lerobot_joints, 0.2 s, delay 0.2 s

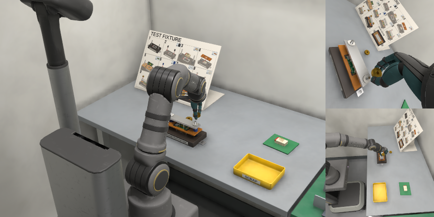R joints 2 17 18 106 4 21 -14, 526 148 118, 0 0 -100, 91 41 0, 21, tips 12 21 104, 20 55 106, 5 55 105. Torso joints 463. Base. Camera -611 -636 952, 66 56 -50, 62 -78 -5
{"j1.pos": 2.0, "j2.pos": 17.2, "j3.pos": 17.8, "j4.pos": 106.2, "j5.pos": 4.3, "j6.pos": 21.0, "j7.pos": -14.4, "grip.pos": 26, "thumb_x.pos": 12.5, "thumb_y.pos": 21.1, "thumb_z.pos": 104.1, "index_x.pos": 20.4, "index_y.pos": 54.9, "index_z.pos": 105.8, "middle_x.pos": 5.2, "middle_y.pos": 55.1, "middle_z.pos": 104.9, "t1.pos": 462.7, "forward.pos": 0.0, "left.pos": 0.0, "turn_left.pos": 0.0}

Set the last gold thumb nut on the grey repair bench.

{"j1.pos": -2.3, "j2.pos": 36.9, "j3.pos": 14.1, "j4.pos": 84.2, "j5.pos": -0.6, "j6.pos": 23.6, "j7.pos": -13.3, "grip.pos": 9, "thumb_x.pos": 14.0, "thumb_y.pos": 35.7, "thumb_z.pos": 100.6, "index_x.pos": 18.4, "index_y.pos": 46.9, "index_z.pos": 102.8, "middle_x.pos": 5.2, "middle_y.pos": 48.3, "middle_z.pos": 102.9, "t1.pos": 462.6, "forward.pos": 0.1, "left.pos": 0.0, "turn_left.pos": 0.0}
